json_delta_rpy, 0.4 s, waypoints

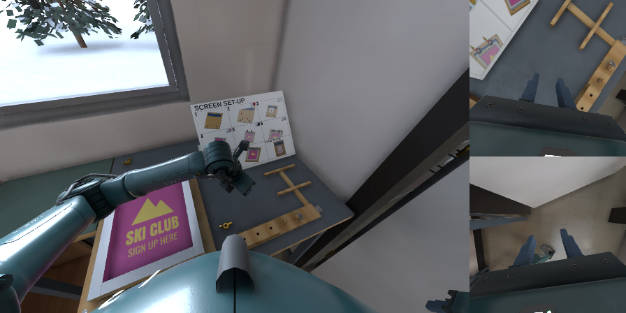R 120 -489 -8, 16 -19 -97, -77 -64 -1, 50. L 426 -28 78, 29 -31 -91, -72 -70 0, 34. Base. Head 0 43. Camera 112 0 507, 73 0 -68, 0 -100 0

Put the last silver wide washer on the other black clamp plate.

{"right": {"position": {"x": 0.0, "y": -0.1, "z": -0.1}}, "left": {"position": {"x": -52.8, "y": -136.3, "z": -9.9}, "rotation": {"roll": 4.9, "pitch": 5.0, "yaw": -27.3}}}
